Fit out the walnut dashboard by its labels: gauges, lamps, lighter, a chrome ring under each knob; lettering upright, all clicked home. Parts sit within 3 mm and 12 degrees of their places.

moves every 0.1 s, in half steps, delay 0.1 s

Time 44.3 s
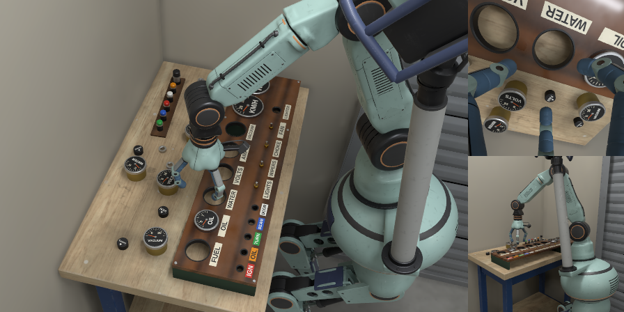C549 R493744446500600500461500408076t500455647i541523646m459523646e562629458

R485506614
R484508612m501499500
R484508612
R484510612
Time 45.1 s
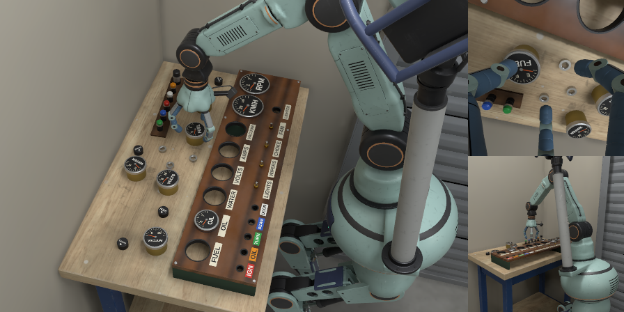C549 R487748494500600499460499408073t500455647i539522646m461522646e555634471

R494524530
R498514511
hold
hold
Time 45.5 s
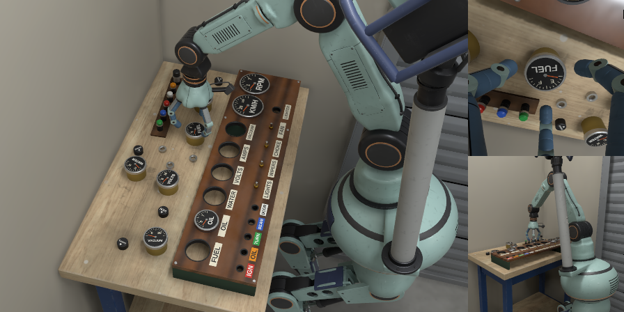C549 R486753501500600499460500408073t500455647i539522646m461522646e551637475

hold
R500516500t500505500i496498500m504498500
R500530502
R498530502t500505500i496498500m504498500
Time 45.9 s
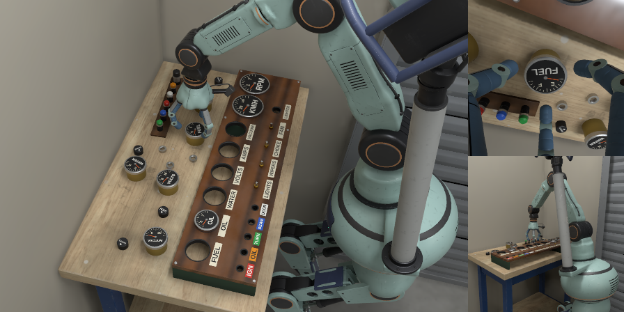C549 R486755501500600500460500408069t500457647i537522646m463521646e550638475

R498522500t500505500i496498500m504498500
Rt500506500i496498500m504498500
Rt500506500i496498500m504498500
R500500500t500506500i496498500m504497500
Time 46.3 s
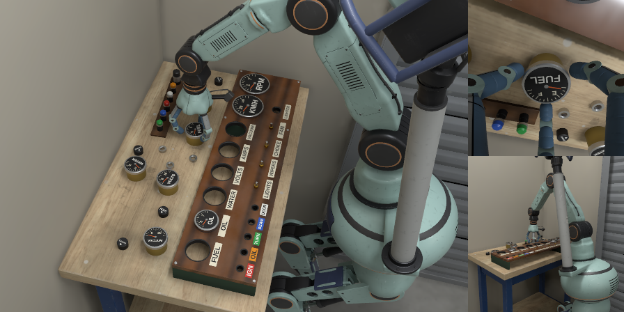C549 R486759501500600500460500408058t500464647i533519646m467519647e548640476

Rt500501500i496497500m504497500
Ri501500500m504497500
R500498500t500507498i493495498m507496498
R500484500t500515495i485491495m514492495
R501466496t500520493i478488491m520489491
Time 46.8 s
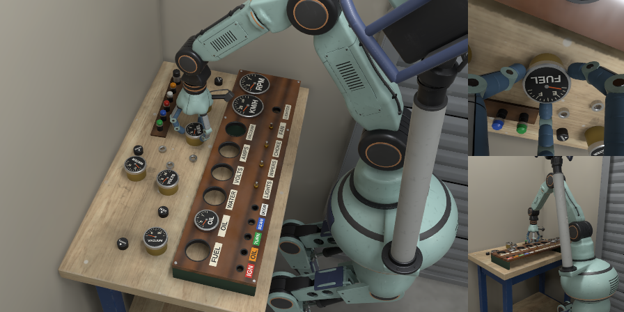C549 R486759501500600500460500408054t500466647i532518647m470517647e548640476

R501448479500504500500t500518494
R503434460500506500500
R506440435500508498500
R507452412500512498500t500516494i480487492m520488492
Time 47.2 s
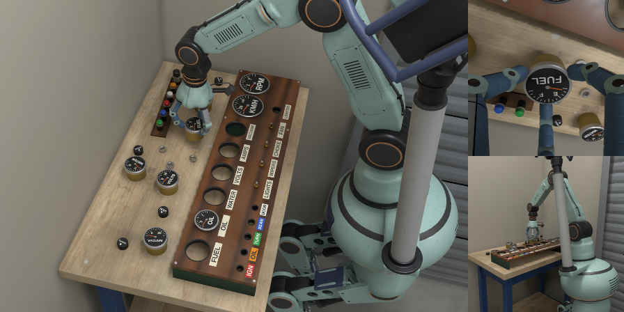C549 R486748497500600500458500409051t500468646i530518646m471517646e554635472

R507466394500514500500
R507480386498516500500
R507488379498516500500
R507492379500516500500
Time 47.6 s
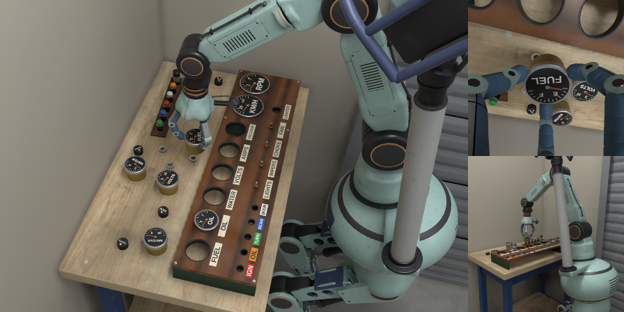C549 R488740474500600500448500414051t500468646i530518646m471517646e561630465

R507494379498516498500
R507494377498516500500
R507496379498516500500
R509496375498516500500
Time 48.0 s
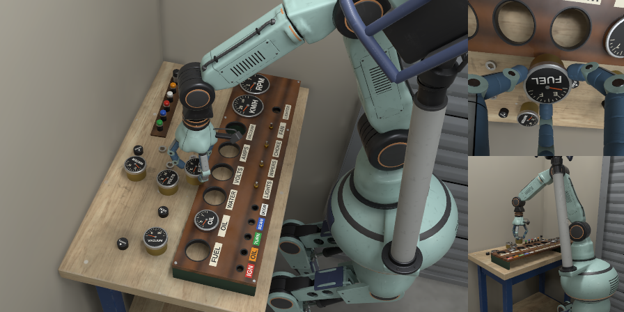C549 R489739448500600501438500421051t500468646i530518646m471517646e562629459

R507496377498516498500
R507498377498514498500
R504500384498512500500
R507506394498512500500
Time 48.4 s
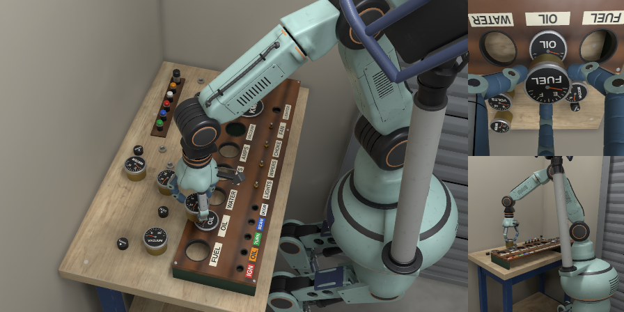C549 R491738421500600500430500429051t500468646i530518646m471517646e560631452

R506512425
R500514457
R500508482
R501502496
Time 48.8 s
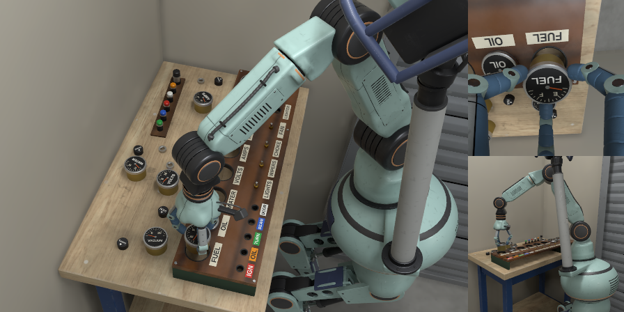C549 R492740403500600500426500433051t500468646i530518646m471517646e555634445

hold
hold
R500512502i479488492m520489492
R501524504498500498500
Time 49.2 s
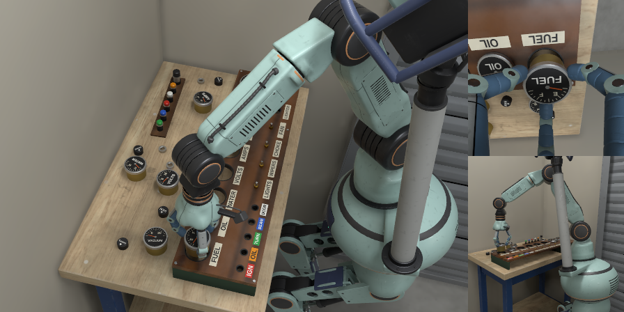C549 R492740402500600500426500433051t500468646i530518646m471517646e555634445

R500532502
R498536502
R500536500
R500532500
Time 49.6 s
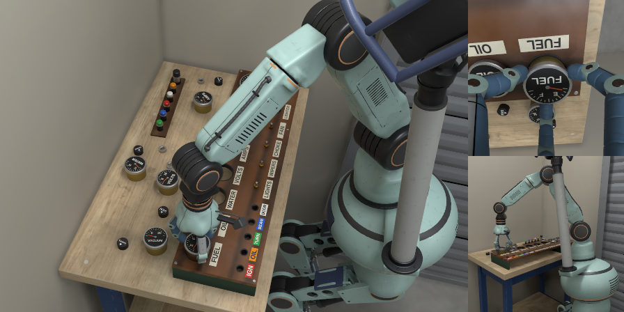C549 R492748403501600499426500433051t500468646i530518646m471517646e553636444

R500518500
hold
hold
Rt500512496i484491494m516492494
R500498500t500504499i494497499m506497499
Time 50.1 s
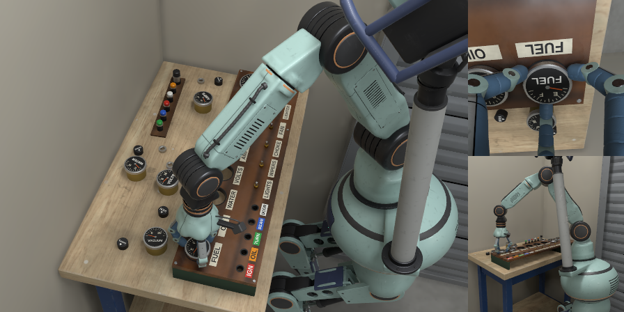C549 R492751403501600499426499433051t500468646i530518646m471517646e551637443

R500492500t500499500i501500500m499500500
R500486498t500497500i503501500m497501500
R500484498t500496500i504502500m496502500
R500484498
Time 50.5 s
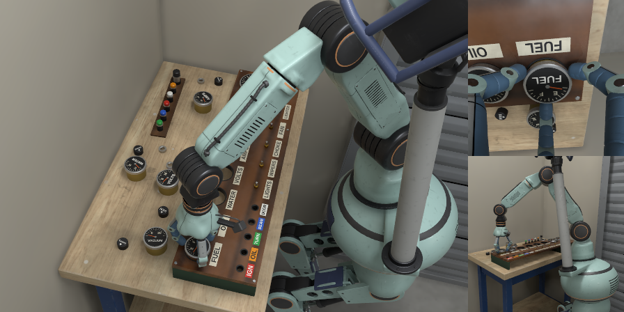C549 R492749403500600499426499433056t500466646i532519646m468518646e551636443

Rt500496500i501500500
hold
hold
Rt500499500
Rt500505500i496498500m504498500
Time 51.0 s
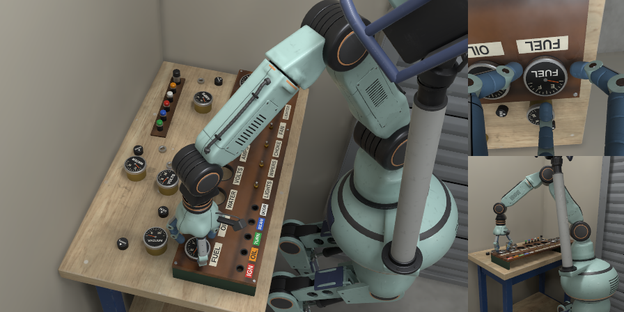C549 R492748403500600499426499433062t500461646i534520646m466520646e552636443

Rt500505500
R500502500i496498500m504498500
Rt500505500i496498500m504498500
Ri496498500m504498500
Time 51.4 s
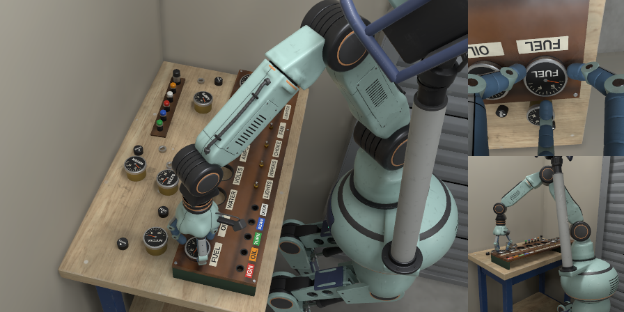C549 R492748403501600499426499433053t500466646i531518646m470518646e552636443

Rt500505500i496498500m504498500
Rt500505500i496498500m504498500
Rt500505500i496498500m504498500
Rt500505500i496498500m504498500
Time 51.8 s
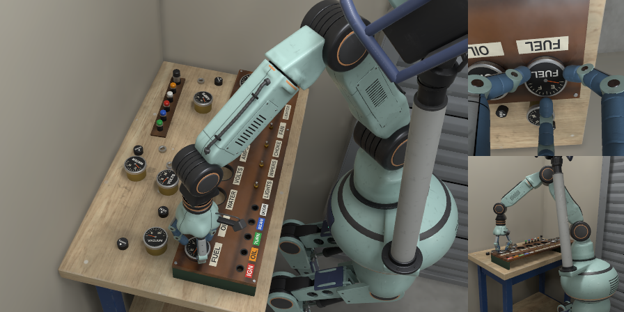C549 R492748403500600499426499433042t500472646i526515646m474515646e552636443

Rt500504500i496498500m504497500
R498502500t500504500i496498500m504497500
R500510500t500504500i496498500m504497500
R500518500t500504500i496497500m504498500
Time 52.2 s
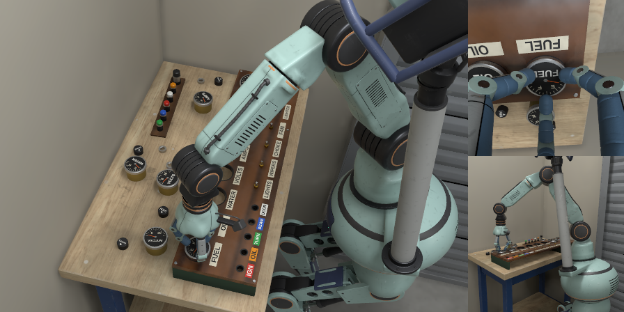C549 R492748403500600499426499433032t500477646i522513646m479512646e552636443

R500524500t500504500m504498500
R500532500t500504500i496497500
R500532500t500505500
R500532498i496498500
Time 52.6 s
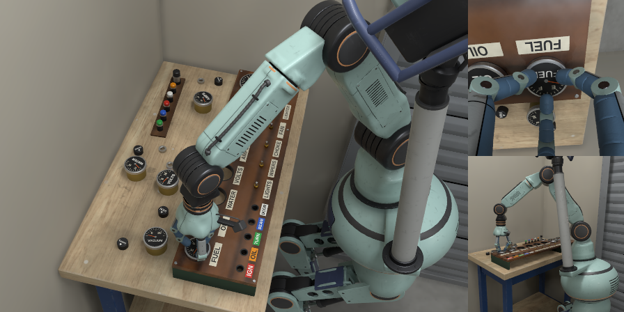C549 R492749403500600499426499433028t500479646i518511646m480513646e551636443

Ri496497500
Rt500505500
R500530498t500493500i506503500m497501500
R500518500t500479499i519511499m484508500
R498504500t500469498i527515498m477512499
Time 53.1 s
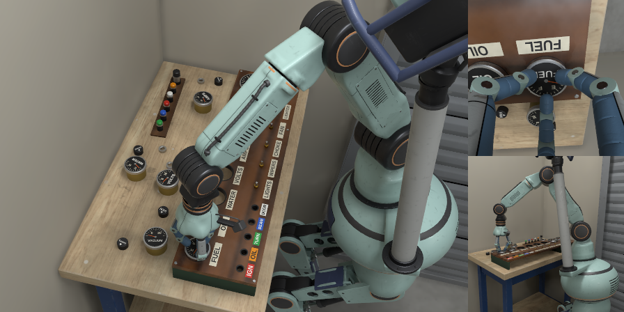C549 R492749403500600499426500433028t500478646i518510646m479513646e551637443

R494480512500496498500t500467499i529517499m474514500
R483460526500490500500t500488500i516509499m482510500
R466464551498476500500t500503501i501501500m498502500
R451480573500460500500t500508502i494497502m504498501
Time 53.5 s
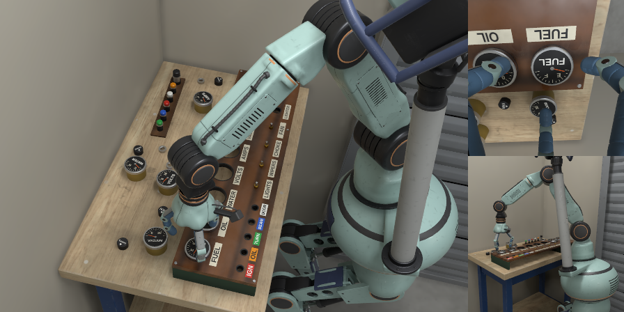C549 R489744407501600499430500428087t500448645i545526645m456525646e553635445

R442496587500450502500m506497501
R439506592500446502500i496498501
R437514594500444502500t500501500
R437518592502444502500
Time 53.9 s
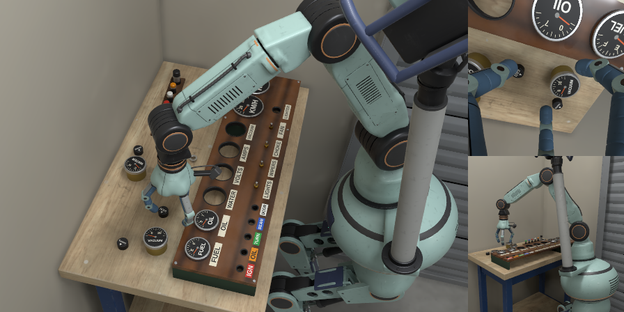C549 R477743426501600499462499408074t500455647i539523647m461523647e549637450

R437518594502442502500
R437516594502442502500
R437518594500442502500
R438520590500446502500
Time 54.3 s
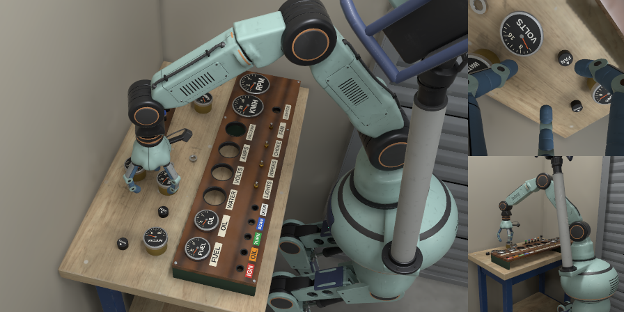C549 R463747447501600499504499400073t500456647i539523647m461522647e540643456

R440520589502450502500
R448518577502460502500
R463518555500476502500
R478514532500490502500
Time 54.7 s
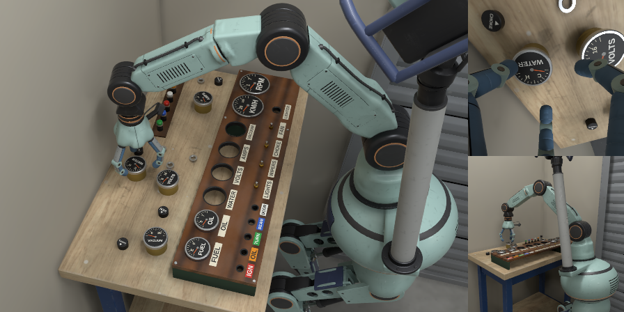C549 R451751465501600500537499407073t500456647i539523647m461522647e531652462

R489508515
hold
hold
hold
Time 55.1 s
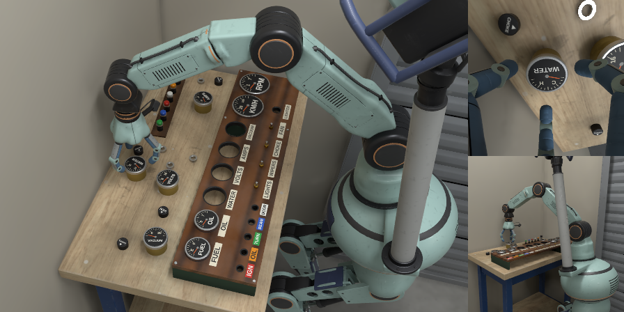C549 R449753468500600500539500408073t500456647i539523647m461522647e529655464

R502514500t500505500i496497500m504497500
R502530500
R500530500t500505500i496497500m504497500
R500522500t500505500i495498500m505498500
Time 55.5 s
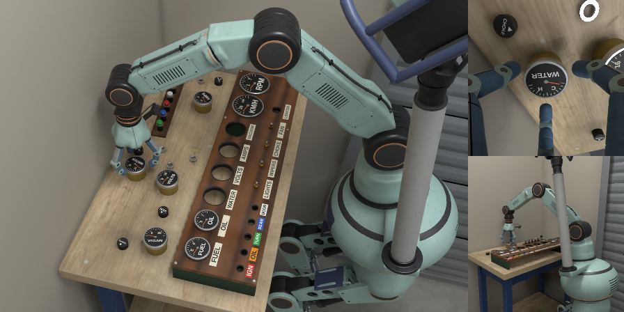C549 R449757468500600500539500408065t500460647i536520647m464520647e528656464

R500512500t500505500i495498500m505498500
Rt500505500i495498500m505498500
Rt500505500i496497500m505497500
Rt500505500i496497500m500499500
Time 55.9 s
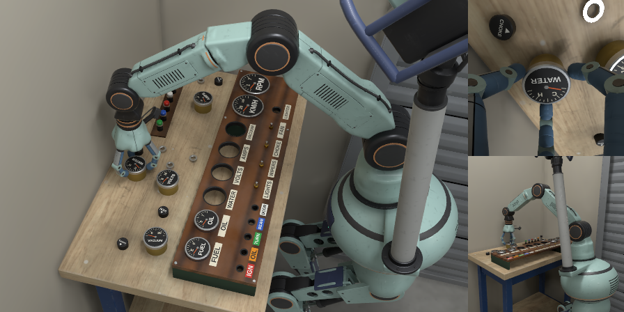C549 R449759468500600500539500408055t500465647i531518647m469518647e527657464

Rt500504499i495497499m505497499
R500498500t500510496i487492495m513492495
R500484498t500516494i480488491m522487491
R503466497500506500500t500517494i479488491m522487491
R519446492500520500500
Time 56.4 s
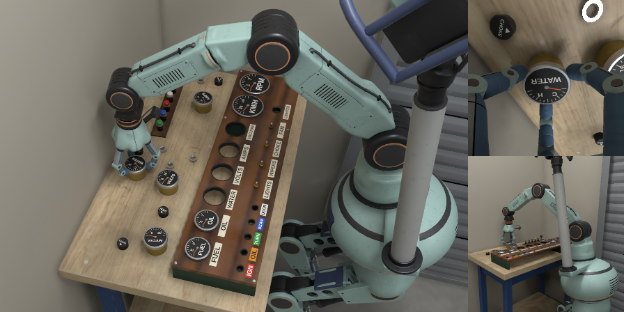C549 R449758468500600500539500408051t500467646i530517646m470517646e527656464

R535432482500536500500
R559438470500550500500
R577450460500560500500m521489492
R593466450500568498500
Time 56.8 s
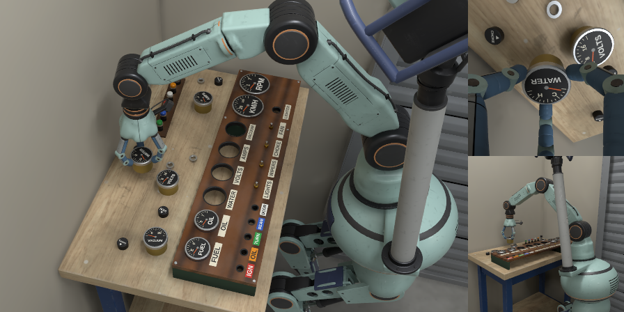C549 R456745464500600500515500401051t500467646i529517646m470517646e537646462

R605480446500572498500
R612488444500576498500
R608492445500572498500
R605496446500568498500
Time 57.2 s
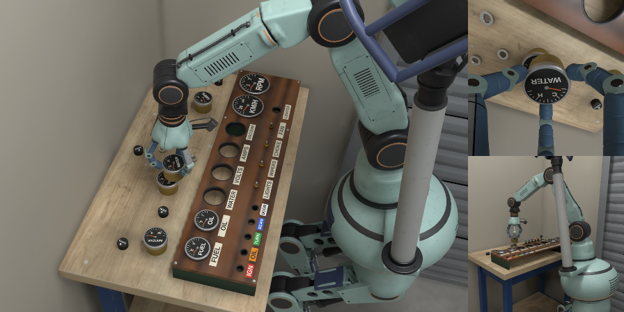C549 R478740453499600500462500408051t500467646i529517646m470517646e554633459

R595500450500560498500
R570504464500538498500
R542506478500516498500
R520506489
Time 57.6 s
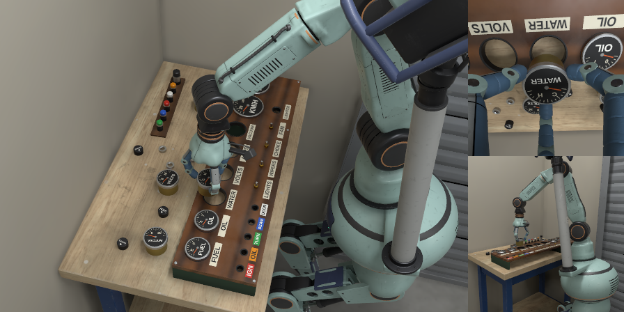C549 R498739442499600501427500432051t500467646i529517646m470517646e568627459

hold
hold
hold
R500510500
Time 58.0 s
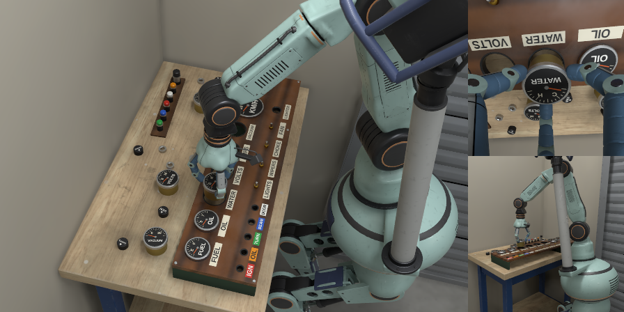C549 R501740441500600501426500433051t500467646i529517646m470517646e570627459

R502522500
R500532500
R500536500
R500536500
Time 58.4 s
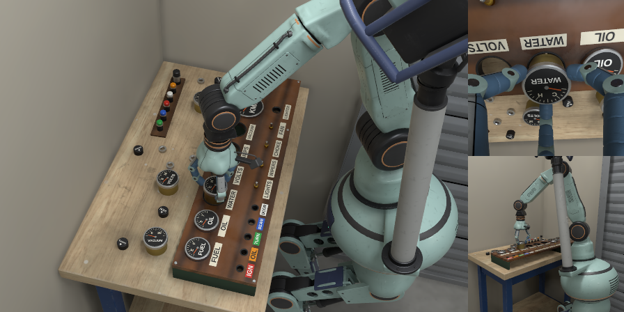C549 R501745441500600500426500433051t500467646i529517646m470517646e567627458

R500532500
R500518500
hold
hold
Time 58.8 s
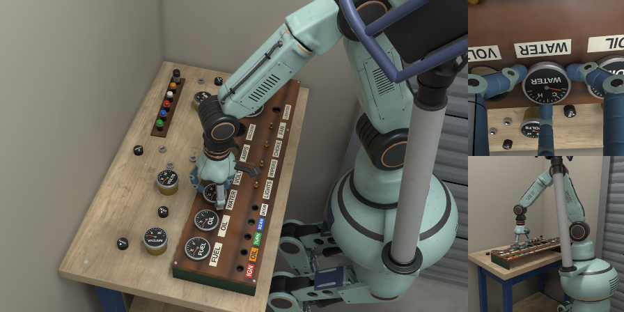C549 R501751441500600500426500433051t500467646i529517646m470517646e563629457

Rt500512496i484492494m517492494
R500498500t500504499i494497499m506497499
R500492500t500499500i501500500m499500500
R500486500t500497500i503501500m497501500
R498484500t500496500i504502500m496502500
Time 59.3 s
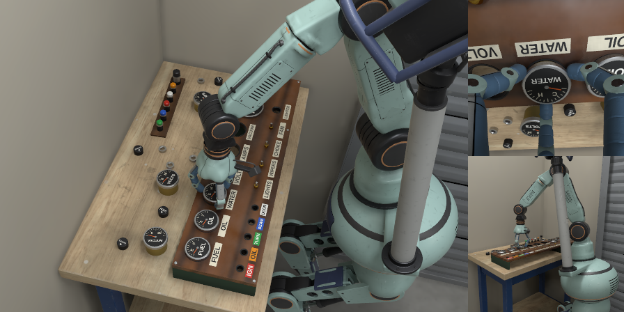C549 R501750441500600500426500433054t500466647i531518647m469518647e563629457

R498486500
R500492500t500497500m499501500
Rt500498500
hold
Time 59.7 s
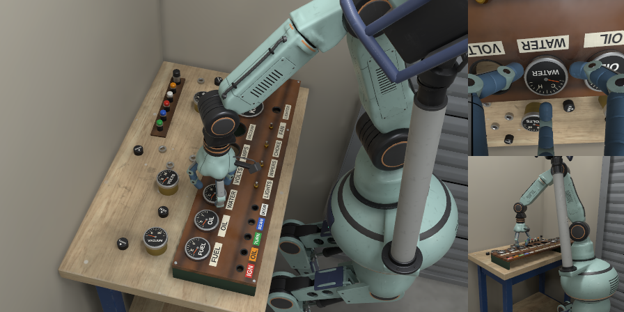C549 R501748441500600500426500433061t500461646i534519647m466520647e565628458

Rt500499500
Rt500505500i496498500m504497500
R500502500t500505500
Ri496498500m504497500
Rt500505500i496498500m505498500
Rt500505500i496498500m505498500
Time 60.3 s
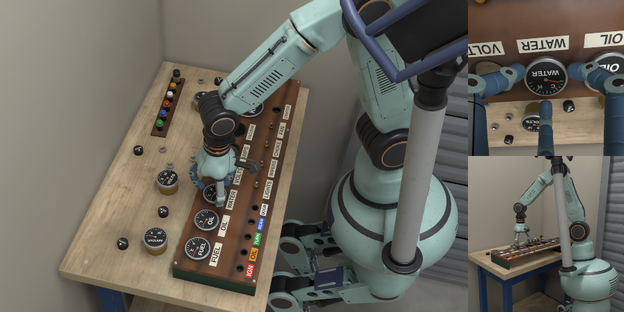C549 R501748441500600500426500433053t500466646i531518647m470517647e565628458

Rt500505500i496498500m505498500
Rt500505500i496498500m504497500
Rt500505500i496498500m504497500
Rt500505500i496497500m504497500
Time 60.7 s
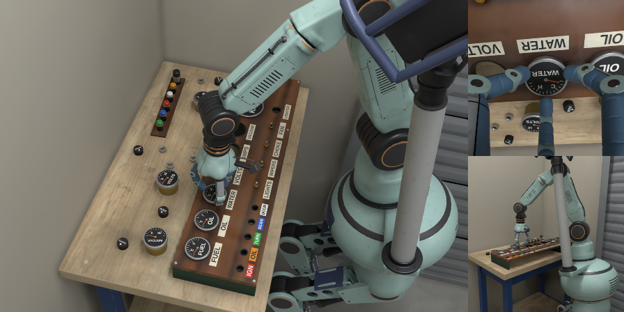C549 R501748441500600500426500433042t500472646i526515647m475515647e565628458

Rt500505500i496497500m505498500
R500502500t500505500i496497500m505498500
R500510500t500505500i496498500m505498500
R500518500t500505500i496498500m504497500
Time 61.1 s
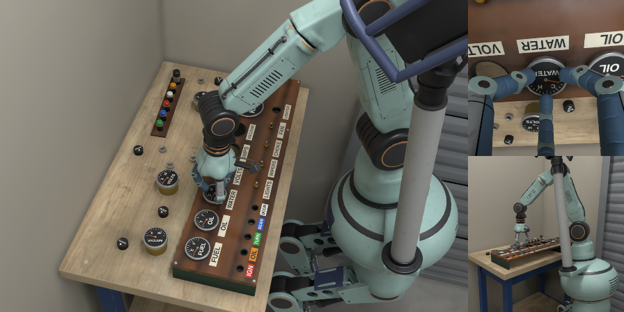C549 R501748441500600500426500433031t500478646i522512647m480512647e565628458

R500524500t500505500i496498500m504497500
R502532500
R500534500t500505500i495498500m505497500
R500532500t500505500
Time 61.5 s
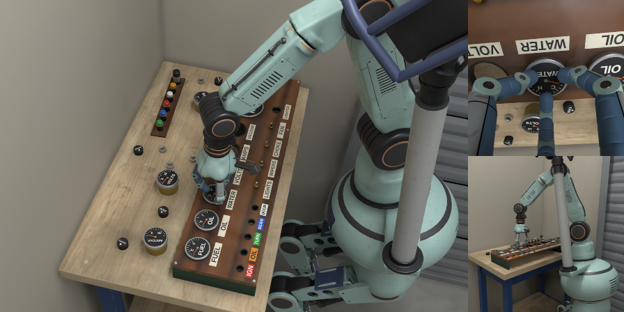C549 R501749441499600500426500433027t500481647i521512647m482511647e564629458

Rt500506500
hold
R500530500t500504499i499499499m501498499
R500518500t500497500i503502500m496501500
R496500501t500484500i512507500m487506500
R478484511t500475500i518510500m481509500
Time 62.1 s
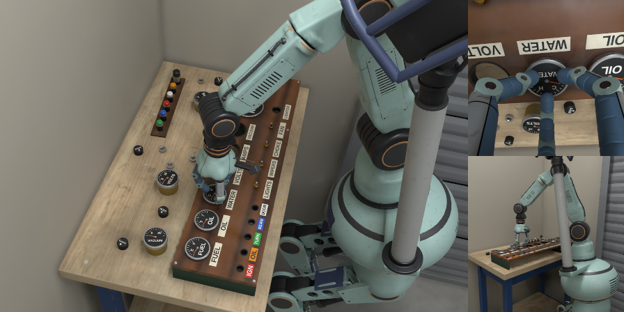C549 R501749441500600501426501433027t500481647i521512646m481512647e564629458

R456474524t500477499m482510500
R429488539498498500500t500487499m489506499
R405510550
R397526554t500499500i502501500
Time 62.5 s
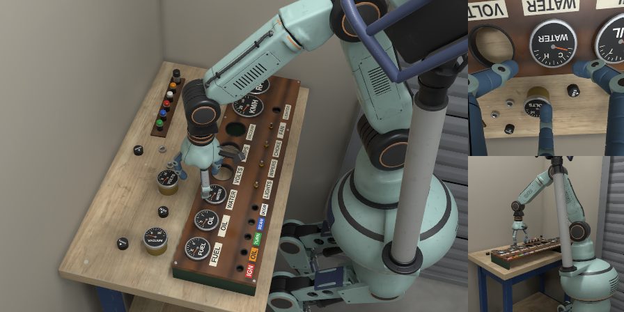C549 R489746447501600500426500432071t500456647i537521647m462522647e560630458

R409530549500498502500
R438526535
R464520521
R481512508
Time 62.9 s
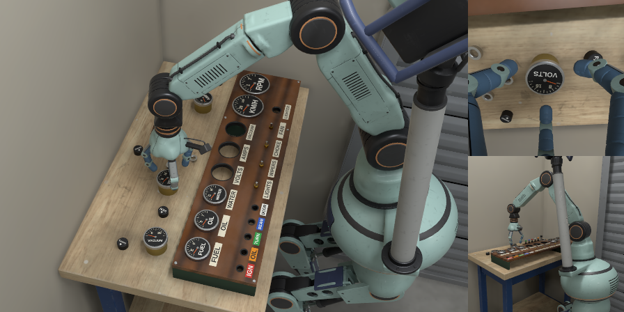C549 R472752457501600499427500432073t500455647i538522647m461522646e545639460

hold
hold
hold
R500514500t500505500i496498500m504498500
